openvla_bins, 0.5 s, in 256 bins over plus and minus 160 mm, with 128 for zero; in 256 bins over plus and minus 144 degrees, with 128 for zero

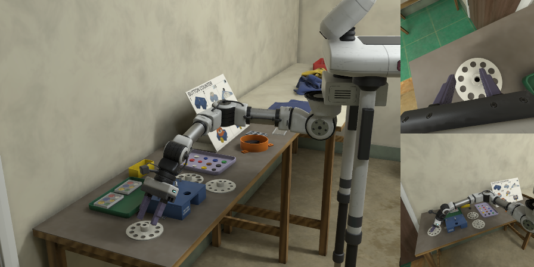R -164 264 1490, -38 91 -19, -77 -19 61, 50. Base. Camera 781, -3 -95 -32

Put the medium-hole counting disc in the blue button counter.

122 129 135 128 127 127 116 128 128 128
